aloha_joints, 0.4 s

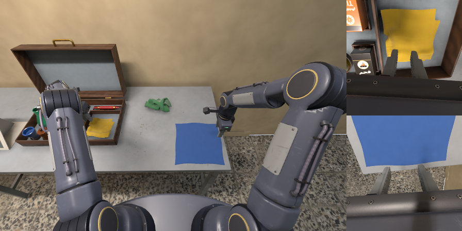R joints 0 40 -5 100 -26 42 -73, 481 -230 133, 0 0 -100, 100 -1 0, 50. L joints 15 64 -43 48 31 72 -47, 570 476 105, 0 -17 -99, -6 -98 17, 23. Torso joints 592. Base. Head 0 52. Camera 50 2 800, 62 0 -79, 0 -100 0
[0.258, 1.112, -0.750, 0.834, 0.538, 1.249, -0.821, 0.21, -0.006, 0.695, -0.081, 1.742, -0.457, 0.736, -1.267, 0.45, 0.592, 0.000, 0.000, 0.000, 0.000, 0.901]

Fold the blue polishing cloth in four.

[0.020, 0.973, -0.829, 1.147, 0.435, 1.075, -0.845, 0.44, -0.006, 0.694, -0.081, 1.741, -0.457, 0.737, -1.267, 0.45, 0.592, 0.000, 0.000, 0.000, 0.000, 0.901]
